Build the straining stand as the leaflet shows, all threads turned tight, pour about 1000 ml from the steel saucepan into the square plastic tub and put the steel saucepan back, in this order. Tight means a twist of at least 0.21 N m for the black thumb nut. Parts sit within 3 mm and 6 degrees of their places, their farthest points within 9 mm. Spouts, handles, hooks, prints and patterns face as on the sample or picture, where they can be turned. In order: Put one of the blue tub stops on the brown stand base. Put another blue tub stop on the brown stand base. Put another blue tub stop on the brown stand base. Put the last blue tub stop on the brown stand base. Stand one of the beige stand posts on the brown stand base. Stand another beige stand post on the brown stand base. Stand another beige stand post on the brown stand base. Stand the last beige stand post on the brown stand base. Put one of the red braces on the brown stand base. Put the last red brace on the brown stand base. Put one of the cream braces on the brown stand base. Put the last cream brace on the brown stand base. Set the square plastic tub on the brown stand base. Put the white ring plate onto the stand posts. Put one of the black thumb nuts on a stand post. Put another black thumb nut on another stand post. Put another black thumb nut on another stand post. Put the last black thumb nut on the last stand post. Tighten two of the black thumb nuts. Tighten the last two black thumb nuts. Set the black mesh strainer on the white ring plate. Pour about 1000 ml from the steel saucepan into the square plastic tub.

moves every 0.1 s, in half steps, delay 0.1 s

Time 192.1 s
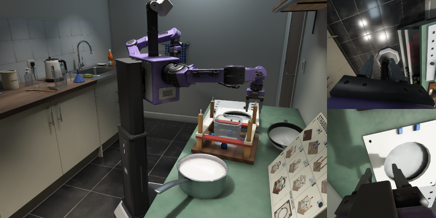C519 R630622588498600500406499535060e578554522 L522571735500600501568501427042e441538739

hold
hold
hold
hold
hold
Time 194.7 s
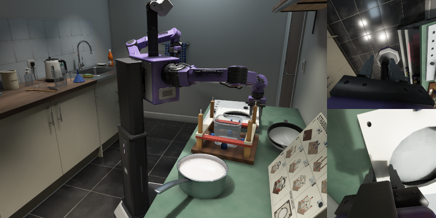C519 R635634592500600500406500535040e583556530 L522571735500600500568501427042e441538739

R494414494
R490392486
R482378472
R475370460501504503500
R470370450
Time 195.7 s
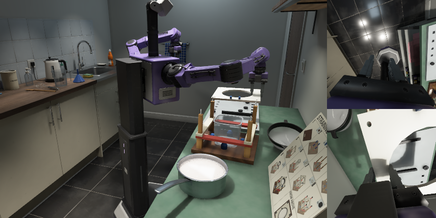C519 R628593579502600500407502536040e572548516 L522571735500600500568501427042e441538739

R444442383
R441462377501506503500
R441478377502506504500
R443492378
R445502382501506506500
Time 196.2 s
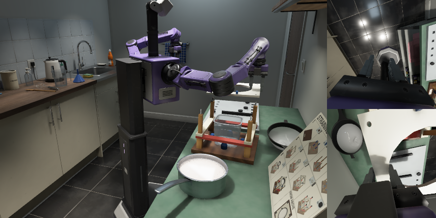C519 R617581555502600500407502538040e559561504 L522571735500600500568501427042e441538739

R446508380500506504500
R448514378e400506459
R447522375499506502500e392502464
R450528382e392498471
R456530395501506503500e406494480
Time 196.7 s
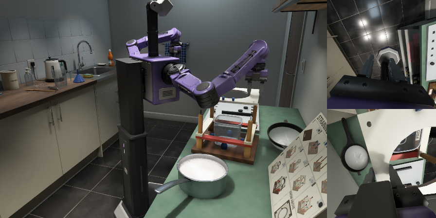C519 R607584531501600500408501540040e541568495 L522571735500600500568501427042e441538739

R469522426e434490488
R482512458e466492494
Re489490498
hold
R499498502
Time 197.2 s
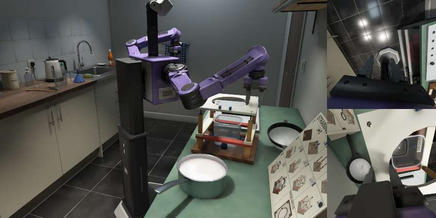C519 R601588516501600500409501542040e528568493 L522571735500600500568501427042e441538739

R499498502501500503500
hold
R498502503501500506500
R498506503e497492498
R498512503501500506500e498492499
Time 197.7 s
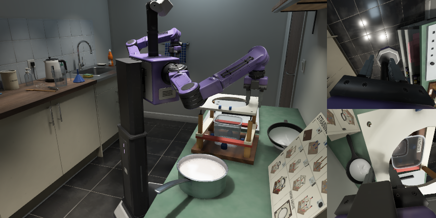C519 R601588516501600500409501542040e528568493 L522571735500600500568501427042e441538739

R497514501e494496498
R497514501e496500500
R497512501e496502500
Re500500500
hold
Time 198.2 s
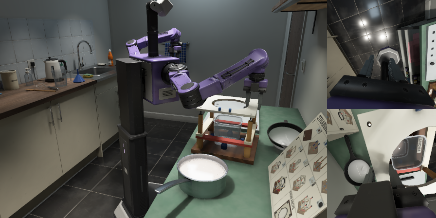C519 R601591516500600500409500543040e527567492 L522571735500600501568501427042e441538739

hold
R499498502
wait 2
R499504502
R499512502
R497520501
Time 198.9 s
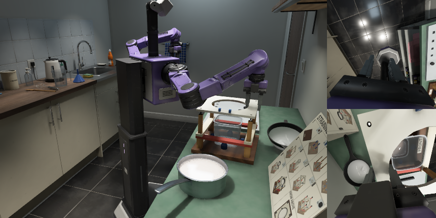C519 R601592517500600500409500542040e527568492 L522571735500600500568501427042e441538739

R497522501
R497518501
hold
R499502502
hold
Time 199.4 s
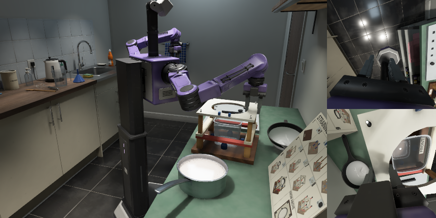C519 R601596517500600500410500543040e526570493 L522571735500600500568501427042e441538739

hold
R499502502500500500516
hold
hold
hold
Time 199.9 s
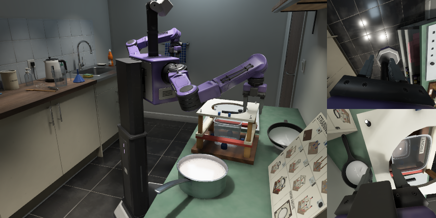C519 R601596517500600500410500543056e525570493 L522571735500600500568501427042e441538739

R500490500
R501464498
R501438503499498502500
R501430517499492502500
R502442542500486500500e526460500
R503466576500474500500e534470503
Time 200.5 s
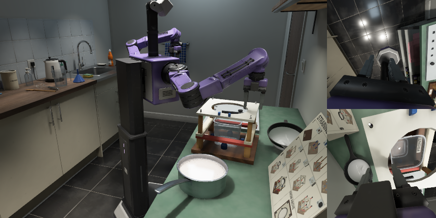C519 R601589517499600500409500542056e528566492 L522571735500600500568501427042e441538739

R505488603500464500488
R508502621500456500500
R509510630500452500500
R510514632502452501500
R510520632502452501500
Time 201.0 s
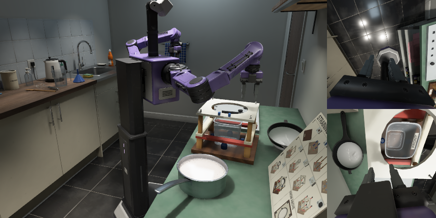C519 R602585537500600499402500518044e537562494 L522571735500600501568501427042e441538739

R509526630502452501500
R508532629501450498500
R506540627501450498500
R503546625501450498500
R498552625502452501500
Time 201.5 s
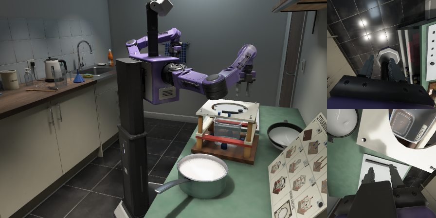C519 R603591563499600499401499484044e554561501 L522571735500600501568501427042e441538739

R492554623502452501500
R486558622502452501500
R480560620503452499500
R474564619503452499500
R468564617503452499500e567508577
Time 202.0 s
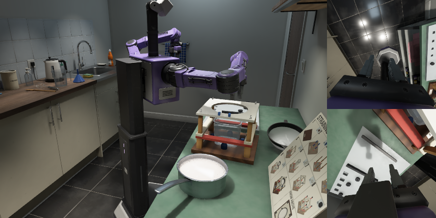C519 R601602589499600499413498451044e570558512 L522571735500600501568501427042e441538739

R461564615503450499500e565514584
R457564615503450499500e561520589
R453566615503452499500e556522593
R449566612500452500500e552522600
R445566612500452500500e546526606
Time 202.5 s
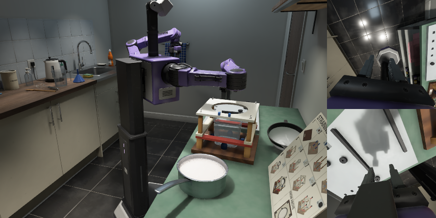C519 R594613610499600499432499427044e583560530 L522571735500600501568501427042e441538739

R446562606501452498500
R450558596503458499500
R460548577503466499500
R476530549503478499500
hold
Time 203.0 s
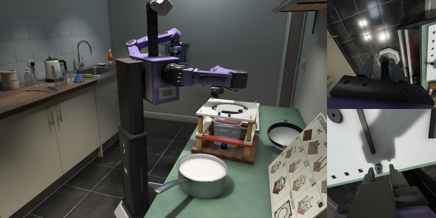C519 R583627633500600499461499408044e591565550 L522571735500600500568501427042e441538739

hold
R500500500
hold
R500500500
R502512501
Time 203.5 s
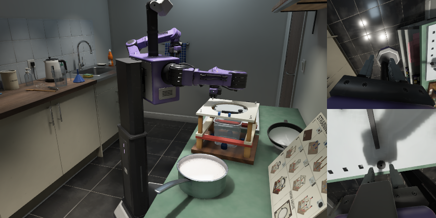C519 R581629636500600500466500406044e591566553 L522571735500600500568501427042e441538739

R502530501
R502546501
R500552500
R500542500
hold
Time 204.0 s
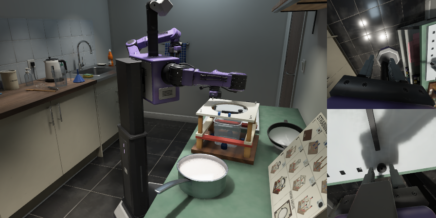C519 R581635636500600500466500406044e591568554 L522571735500600500568501427042e441538739

hold
hold
R500500500500500500460
R500500500500500500460
R500500500500500500460
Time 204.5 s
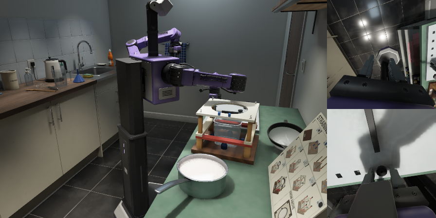C519 R581638636500600500466500406043e591570554 L522571735500600500568501427042e441538739

R500500500500500500490
R500500500500500500490
R500500500500500500490
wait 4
R500474500
R503446499500502500500e501482498
R513422506500512500500
R524416511499524502500
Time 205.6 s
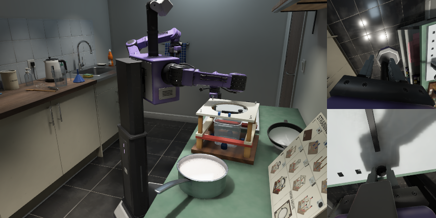C519 R582635636500600500466500406028e591568554 L522571735500600500568501427042e441538739

R539420518500536500500
R548426521500544500500
R553432525500546500500
R553434525500548500500
R553436525500548500500
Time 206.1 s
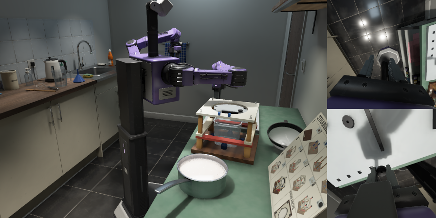C519 R589619639500600499445499417028e592562556 L522571735500600500568501427042e441538739

R551436524500548500500
R553436525500548500500
R553436525500548500500
R553436525501548498500
R553436525501548498500
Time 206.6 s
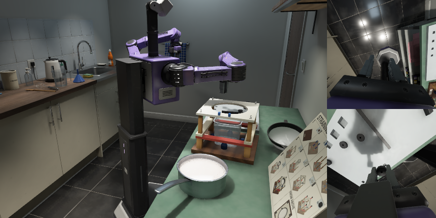C519 R600606645499600499420499440028e592556561 L522571735500600500568501427042e441538739

R553436525501548498500e498476537
R554434523500548500500e496474540
R551436524500548500500e495476542
R551436524500548500500
R551438524500546500500
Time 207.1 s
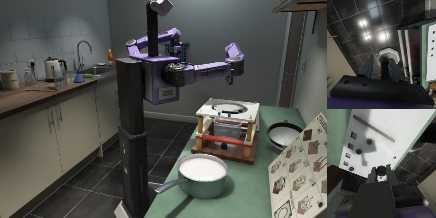C519 R611592650499600500404499471028e591551569 L522571735500600500568501427042e441538739

R548442521500544500500
R534458514499530497500
R516478508499516497500
hold
hold
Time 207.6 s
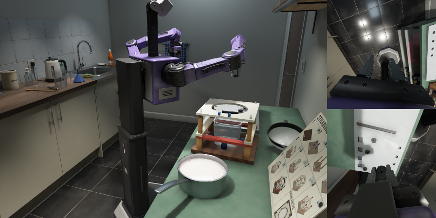C519 R619582654500600500400499497028e589545577 L522571735500600500568501427042e441538739

R501500498
hold
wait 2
B500500495
B500500487
B500500476
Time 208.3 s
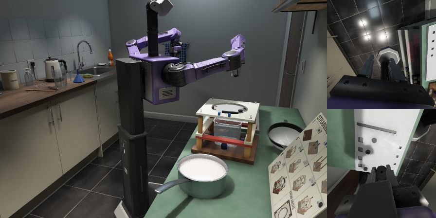C519 R619582654500600500400500498028e589545577 L522571735500600500568501427042e442538739

R502500497 B500500467
L504498498 B500500457
B500500449
L502500497 B500500440
R499500497 B500500434
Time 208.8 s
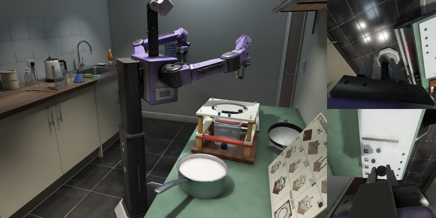C519 R623582635500600500400500510028e584545563 L537571729500600500558500419042e457538742

B501500427
R500500496 L501498498 B501500422
B501500417
R499500497500502500500 B501500413
L499500497 B501500412
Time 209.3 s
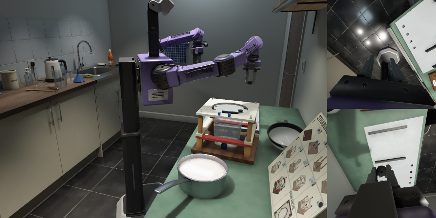C519 R625582597500600500406500535028e569545537 L565571709500600500536501407042e491538742

R498498499 B501500410
B501500410
B501500412
B501500414
B501500418
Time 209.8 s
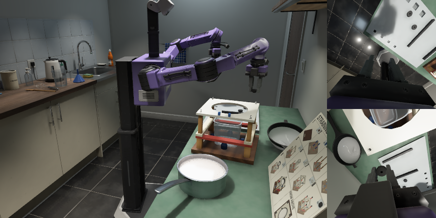C519 R615582556500600500420500560028e542545511 L589571680500600501509501400042e530538730

B501501422
B501501428
L499498502 B501501435
B501501443
R501500503 B501501451
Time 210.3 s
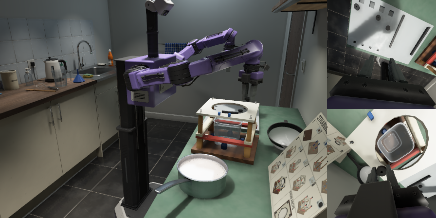C519 R593582517500600500441500580028e514545497 L604571643500600501480501402042e560538711

B501501459
L500500504 B501501469
R501498503 B500501478
R501498503500498500500 B500501489
R502498504
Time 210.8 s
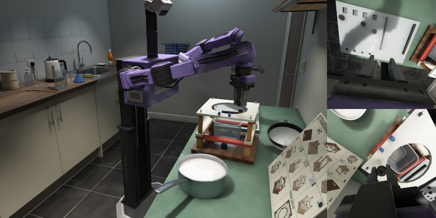C519 R580582502500600500452500588028e499545493 L607571626500600501467501406042e572538699

hold
hold
hold
hold
L497500501
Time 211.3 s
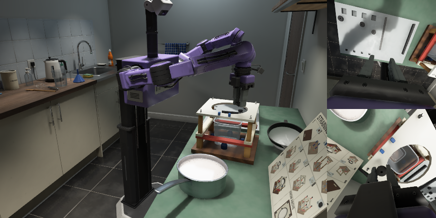C519 R580582502500600500451500587028e499545493 L608571625500600501466501406042e573538699

hold
hold
hold
hold
R502500497500502500500 B500500500
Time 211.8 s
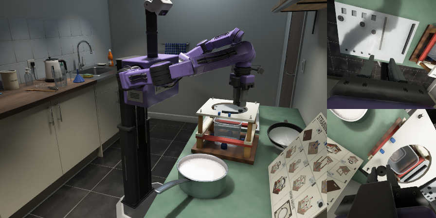C519 R580582502500600500452500587028e499545493 L607571626500600501466501406042e573538699

R511500486500516500500
R522502474500530500500
R531502463500542500500
R534504458500548500500
R535504456498550499500
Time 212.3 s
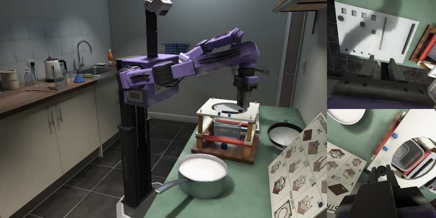C519 R584582497500600501466499594028e501545495 L607571626500600501466501406042e573538699

R534504458498546499500
R524502470498532499500
hold
hold
hold
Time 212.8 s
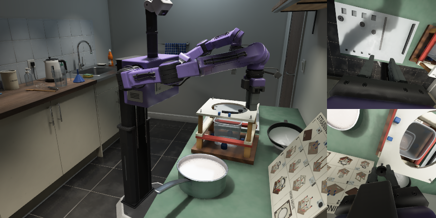C519 R589583491500600500491500600028e507545501 L608571626500600501466501406042e573538699

hold
R504514500500502500500
R508528503
R508536503
R506534502
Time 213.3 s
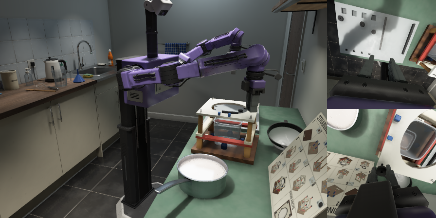C519 R589584491500600500492500600028e508546501 L607571626500600501466501406042e573538699

R502528501
R500524500
hold
hold
R500502500
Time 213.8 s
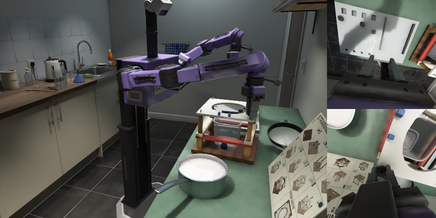C519 R590590491500600500492500600028e508549500 L607571625500600501466501406042e573538699

hold
hold
R498504499 L514520519500490500500
R498508499500500500514 L532540539500478500503
L551564561500466500500
R502500501 L561576575500462500500
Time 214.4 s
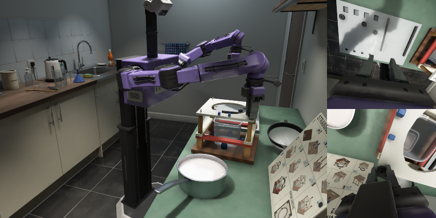C519 R590591491500600500492500600042e508550500 L610575629500600501473501404045e573540700

R502474501 L565582580500458500500
R496448500 L566584583500458500500
R478434498 L567582581501456498500
R454440494500502500500 L566584583501456498500
R423456491 L567582581501456498500
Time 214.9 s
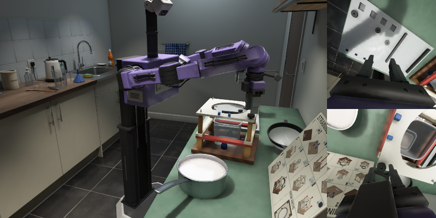C519 R589584491500600500492500600042e507547500 L624592645500600500502500400045e570554706

R394470487 L565584580501456498500
R377478485500502500500 L565582580501456498500
R366482483e374508426 L565582580501456498500
R364484486502504501500 L567582581501456498500
R364484486 L568584582501456498500
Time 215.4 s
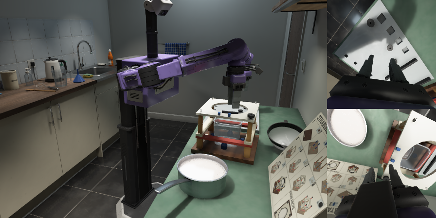C519 R567578488501600499493501600042e488544486 L637609662499600500533500406045e568562709

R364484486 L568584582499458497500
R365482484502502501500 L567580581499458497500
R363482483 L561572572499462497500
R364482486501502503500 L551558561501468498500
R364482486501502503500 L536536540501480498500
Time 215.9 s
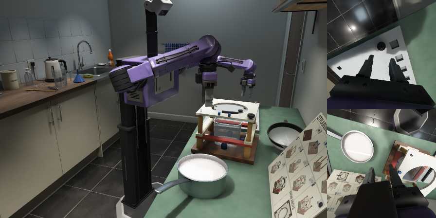C519 R539575485501600500495500600042e462546478 L649626678499600500559500419045e571558706

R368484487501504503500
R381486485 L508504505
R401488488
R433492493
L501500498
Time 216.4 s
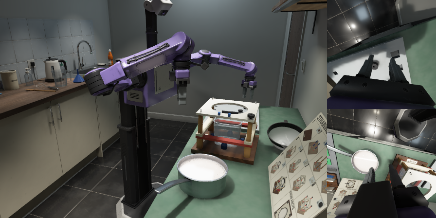C519 R515571482501600500497500600042e439549479 L653629682500600500564500423045e574555703

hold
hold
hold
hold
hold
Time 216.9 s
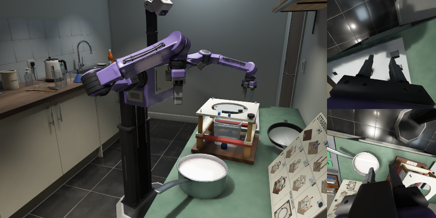C519 R513571482500600500496500600042e435549480 L653629682500600500564500423045e574555703

L475500494
L449502486
L421502478
L409500472
L412498474
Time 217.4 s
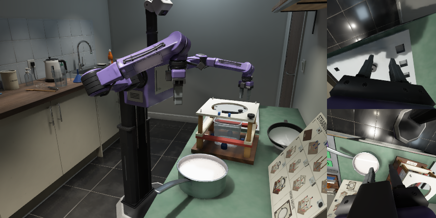C519 R513571482500600500497500600042e436549480 L645629679500600500564500423045e568562708

L426498478500498500500
L451500487
hold
hold
hold
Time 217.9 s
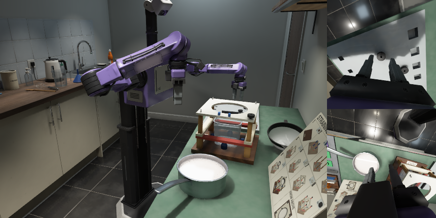C519 R513571482500600500497500600042e436549480 L633629676500600500564500424045e558577713

hold
hold
L500516500
L500534500
L499548502
L499550502
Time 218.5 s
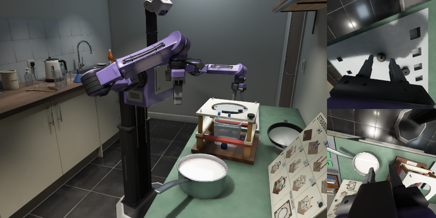C519 R513571482500600500497500600042e436549480 L633632676500600500565500424045e558577713

L500536500500502500500
L500520500
hold
hold
hold
L500500500500500500460
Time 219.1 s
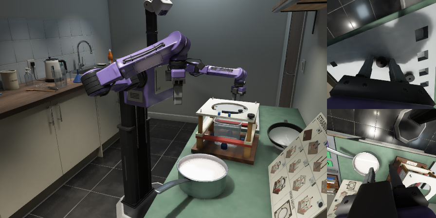C519 R513571482500600500497500600042e435549480 L633638676500600500564500423045e558577713

L500500500500500500460
L500500500500500500469
hold
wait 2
L500474500
L498448496
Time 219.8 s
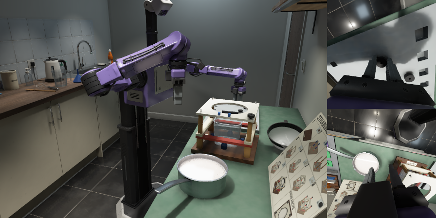C519 R513571482500600500497500600042e436549480 L633638676500600500564500423029e558577713

L490430482500506500500
L480432461500516500500
L465440432502528501500
L454446406502538501500
L445450389500544500500
